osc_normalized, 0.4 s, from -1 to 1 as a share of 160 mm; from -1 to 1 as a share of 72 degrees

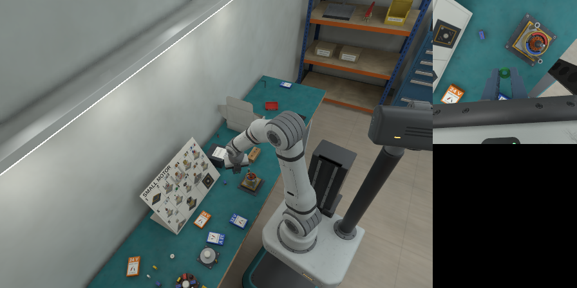R -36 -388 197, -9 -11 -99, -72 69 -1, 16. Base. Camera 555 119 1273, -46 -49 -74, -63 77 -11

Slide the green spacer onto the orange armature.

[-0.400, 0.177, -0.112, 0.004, -0.002, -0.018, 0.87, 0.000, 0.000, 0.000]
